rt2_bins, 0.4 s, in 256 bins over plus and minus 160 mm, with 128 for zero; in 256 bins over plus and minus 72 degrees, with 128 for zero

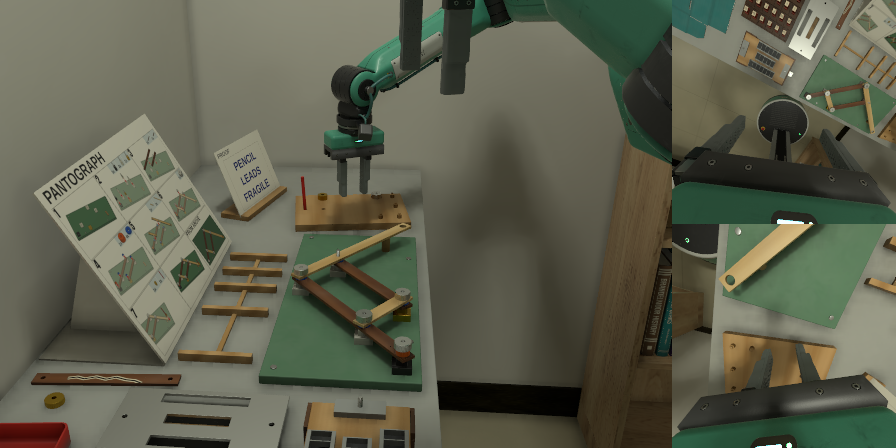R 415 -549 880, 1 -1 -100, 99 17 1, 34. L 493 73 1237, 0 0 -100, 0 -100 0, 110. Base. Camera 723 699 1361, -19 -90 -40, -98 21 0

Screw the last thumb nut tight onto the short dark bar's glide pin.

0 90 64 130 128 129 131 175 128 128 128 128 128 128 0 128 128 128
